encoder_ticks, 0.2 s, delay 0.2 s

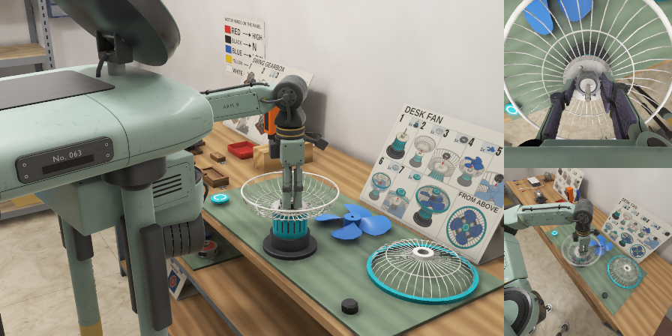R joints -73 102 66 123 -113 -102 159, 587 57 145, 0 0 -100, -56 -83 0, 45. Torso joints 591. Base. Camera -253 -829 704, 59 72 -37, 77 -64 -2
1219,3210,2804,3442,758,883,3858,45,591,0,0,2048

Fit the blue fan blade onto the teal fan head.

1222,3210,2801,3440,757,880,3865,56,591,0,0,2048
